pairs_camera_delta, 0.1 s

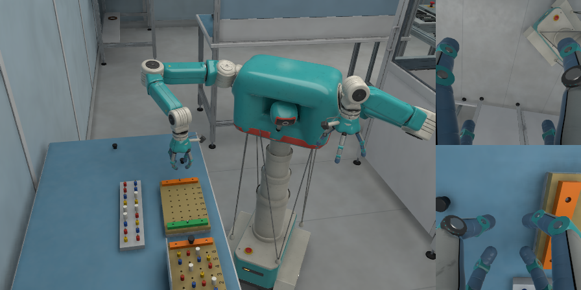R -149 74 1612, -4 83 56, -54 46 -71, 43, tips 0 -28 123, 29 0 123, 0 29 123, -29 0 123. L 406 10 1331, -3 83 56, -92 -24 30, 126, tips 0 73 123, 73 0 123, 0 -73 123, -73 0 123. Base. Camera 1045, 4 -83 -56

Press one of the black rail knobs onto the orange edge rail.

R: position x=-2 y=-28 z=+43 rotation rx=+0.2 ry=+0.1 rz=-0.1 grip=+1 thumb thumb_x=+0 thumb_y=-1 thumb_z=+0 index index_x=+0 index_y=+0 index_z=+0 middle middle_x=+0 middle_y=+0 middle_z=+0 ring ring_x=+0 ring_y=+0 ring_z=+0 | L: position x=+0 y=+0 z=+0 rotation rx=-0.1 ry=+0.0 rz=+0.0 | base forward=+0 left=+0 turn_left=+0.0
